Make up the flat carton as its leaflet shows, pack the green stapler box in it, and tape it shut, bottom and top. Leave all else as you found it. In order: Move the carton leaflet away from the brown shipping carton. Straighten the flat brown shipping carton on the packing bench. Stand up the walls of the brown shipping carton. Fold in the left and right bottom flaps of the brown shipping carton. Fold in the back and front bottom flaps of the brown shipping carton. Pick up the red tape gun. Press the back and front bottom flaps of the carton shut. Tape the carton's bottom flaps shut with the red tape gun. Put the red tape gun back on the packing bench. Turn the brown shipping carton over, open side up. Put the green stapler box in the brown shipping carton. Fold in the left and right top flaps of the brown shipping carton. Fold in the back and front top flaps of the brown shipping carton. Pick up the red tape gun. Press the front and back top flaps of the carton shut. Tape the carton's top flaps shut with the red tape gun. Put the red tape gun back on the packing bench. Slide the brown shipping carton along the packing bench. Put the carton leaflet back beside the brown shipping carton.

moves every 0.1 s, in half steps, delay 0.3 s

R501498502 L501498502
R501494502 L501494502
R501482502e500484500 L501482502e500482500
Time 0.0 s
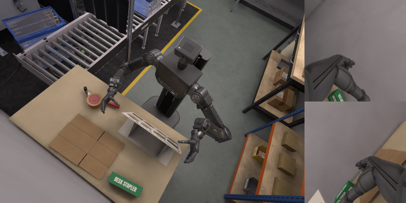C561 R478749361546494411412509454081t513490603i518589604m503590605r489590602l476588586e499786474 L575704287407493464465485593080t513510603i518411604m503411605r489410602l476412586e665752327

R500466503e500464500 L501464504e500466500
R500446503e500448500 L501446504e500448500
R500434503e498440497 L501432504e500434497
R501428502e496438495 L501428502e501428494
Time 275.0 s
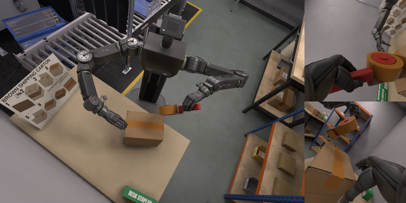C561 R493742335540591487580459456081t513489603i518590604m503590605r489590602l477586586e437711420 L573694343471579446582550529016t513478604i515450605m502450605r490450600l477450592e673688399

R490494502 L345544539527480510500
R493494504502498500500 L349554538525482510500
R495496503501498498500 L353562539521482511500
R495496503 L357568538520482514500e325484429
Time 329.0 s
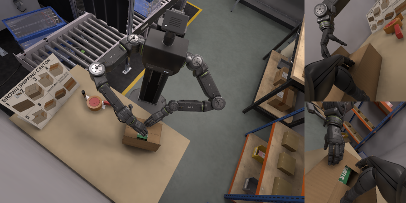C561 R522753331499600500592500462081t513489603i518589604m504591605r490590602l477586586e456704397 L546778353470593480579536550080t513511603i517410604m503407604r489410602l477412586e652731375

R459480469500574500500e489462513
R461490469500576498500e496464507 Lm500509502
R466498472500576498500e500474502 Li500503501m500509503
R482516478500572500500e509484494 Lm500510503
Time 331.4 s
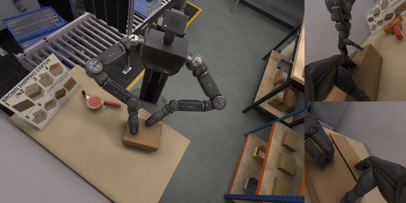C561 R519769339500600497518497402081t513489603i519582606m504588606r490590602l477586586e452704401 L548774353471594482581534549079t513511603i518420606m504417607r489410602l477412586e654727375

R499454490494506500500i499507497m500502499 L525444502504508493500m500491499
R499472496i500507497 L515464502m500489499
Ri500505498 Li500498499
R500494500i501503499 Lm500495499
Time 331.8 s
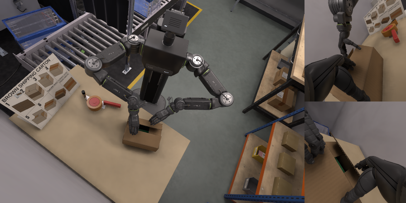C561 R519760336501600492514492401081t513489603i517585606m503589606r490590602l477586586e452700401 L554763353475596486584529545080t513511603i518413605m504420607r489410602l477412586e659715375

hold
hold
hold
hold
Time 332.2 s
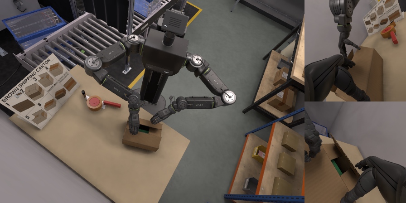C561 R519758336501600492513492401081t513489603i518587605m503590605r490590602l477586586e452699401 L555761353476596487585528544080t513511603i517414605m504410605r489410602l477412586e660713375

hold
R498500500
L499498502
hold
R499500502
L499500502
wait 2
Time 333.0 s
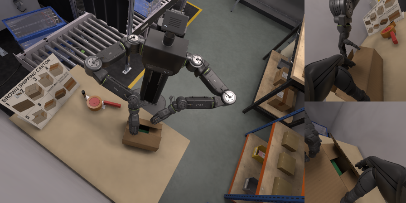C561 R519759336501600492513492401081t513489603i518587605m503590605r490590602l477586586e452700401 L555761353476596487585528544080t513511603i517414605m504410605r489410602l477412586e660713375

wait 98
R495486503 L501486506
R485472506e490480511 L499472511t500492502i500503501m500503500r500503500l500502501
R468452512498504500500e479470524 L488456519502500501500t500490502i500508501m500508500r500509500l500506503
R452440521496508501500e467466539 L470448528507502502500t500491501i500511500m500512500r500512500l500508504
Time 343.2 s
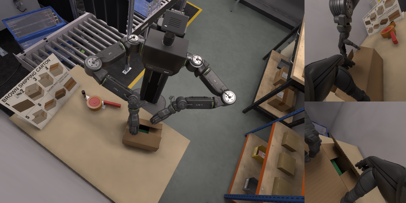C561 R519758336501600492513492401081t513489603i518588605m503590605r490590602l477586586e451699401 L555761353476596487585528544080t513511603i517412605m504410605r489410602l477412586e659713375

R437438526490516502500e458472552 L442454541518500506500m500510500r500506500
R427444531488520503500e455480559 L416466552529498507500t500497499m500505500r500505500l500505502
R433456527488520501500e460486555 L403478566542492510500t500497500i500500499m500502500
R442466523490518501500 L403484572553484513500t500492501i500503501m500503500
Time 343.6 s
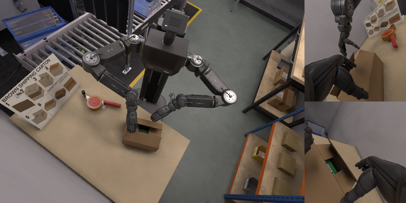C561 R512750338500599490510490401081t513489603i518588605m503590605r490590602l477586586e447695407 L551754357474596490585527545065t513501605i517424606m504421605r489420602l477419589e657710372

R458474513493516498500 L416486575559474514500t500499500i500500501m500501500l500502501
R471478507497514497500 L428488574564466515500i500499500
R473478507500514498500 L438492572563460513500
R466474513501514498500 L437498570561454511500l500499500e419554483
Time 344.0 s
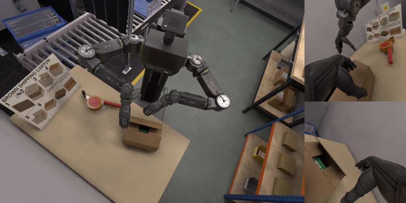C561 R502744341499599484499484401081t513489603i518588605m503590605r490590602l477586586e441693415 L536751368468594513580519557058t513495605i517425606m504424605r489423602l477422590e643714364

R446466524498520500500 L426510566554450509500
R425458538495524503500 L413520565547448505500
R401450550491528506500 L401530558536450503500e359562497
R387444560489530507500 L392538552523454500500e348528493
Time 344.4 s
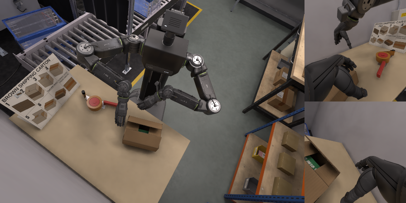C561 R497740342499599483491483402081t513489603i518588605m503590605r490590602l477586586e439692419 L525750379457583534563500578062t513498604i517423605m504424605r489423602l477422591e631723360

R376440565487532507500 L387544543512460499500e341490493
R370440564487530507500 L387548535501466498500e340464497
R368440565487530507500 L389550526495470495500e346466510
R365442563487528507500 L391550519488474495500e359498532
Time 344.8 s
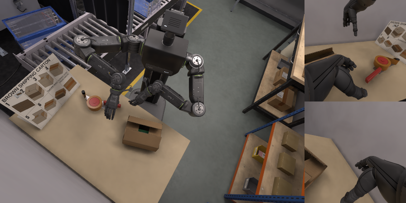C561 R479732350493597479476477406081t513489603i518588605m503590605r490590602l477586586e432692434 L507756387447577536541486590062t513498604i517423605m504424605r489423602l477422591e607729359

R365444563487528505500 L394550515484478494500e376538554
R365446563489528505500 L396550514482482494500
R371448560488526503500 L400550513482486494500
R378452556490524502500 L406546512482488494500
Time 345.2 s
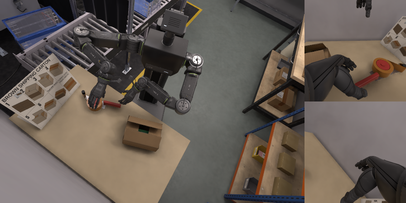C561 R457723360486595473463470412081t513489603i518588605m503590605r489590602l477586586e429695455 L489764391445580524526489596062t513498604i517423605m504424605r489423602l477422591e584728363

R400462546490520502500 L423538507484490496500e425524562
R426472535494514501500 L445528504487492497500e445524553
R458482521497510503500 L469516502
hold
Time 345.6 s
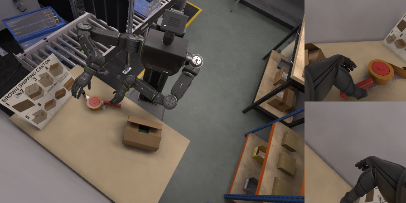C561 R437715368482594470452465420081t513489603i518588605m503590605r490590602l477586586e430700470 L473772392446583513519496598062t513498604i517423605m504424605r489423602l477422591e568734373

hold
hold
hold
hold
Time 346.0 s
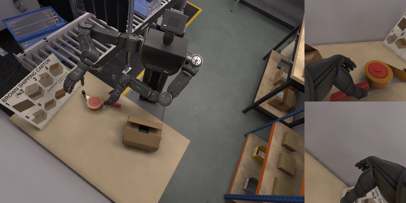C561 R431713371479593469449463422081t513489603i518588605m503590605r489590602l477586586e430701472 L469774392446584509517500599062t513498604i517423605m504424605r489423602l477422591e565736377

hold
hold
R506496500 L504500499
hold
L504500501
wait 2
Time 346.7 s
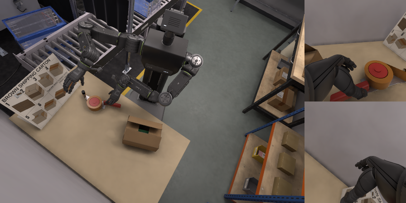C561 R431713371479593469449463423081t513489603i518588605m503590605r490590602l477586586e430701472 L469774392446584509517500599062t513498604i517423605m504424605r489423602l477422591e565736377

L502498501
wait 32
L502508500
L502520500500502500500e506518509
L501540498e511536518
L503556497500504500500e517552527
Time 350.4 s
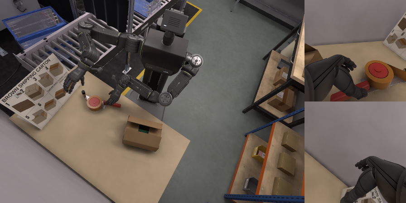C561 R432713371479593469449463423081t513489603i518588605m503590605r490590602l477586586e430701472 L470774392446584509517500599062t513498604i517423605m504424605r489423602l477422591e565736377

L503568497e520564536
L504572499e522570544
L504568499e521566548
L504558499e516556546
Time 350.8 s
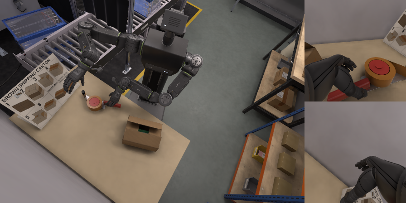C561 R432713371479593469449463423081t513489603i518588605m503590605r490590602l477586586e430700472 L469782391447584510518500598062t513498604i517423605m504424605r489423602l477422591e567743381

L502542501e512542538
L502528501e507530529
hold
L502506501
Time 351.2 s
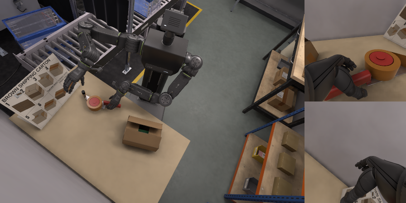C561 R432713371479593469449463423081t513489603i518588605m503590605r490590602l477586586e430701472 L469792391447584510519500598062t513498604i517423605m504424605r489423602l477422591e570752387

hold
Lt500496500i500503500m500503500r500503500l500503501
Lt500494500i500505500m500505500r500505500l500505501
Li500505500r500505500l500504501
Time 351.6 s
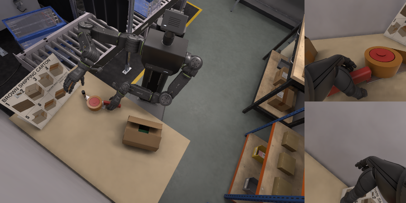C561 R432713371479593469449463423081t513489603i518588605m503590605r490590602l477586586e430701472 L469794391447584510519500598062t513498604i517423605m504424605r489423602l477422591e571755390

Lt500495500i500505500m500505500r500505500l500505500
Lt500495500i500505500m500505500r500505500l500505500
Lt499495500i500505500m500505500r500505500
Lt499495500i500505500m500505500r500505500l500505500
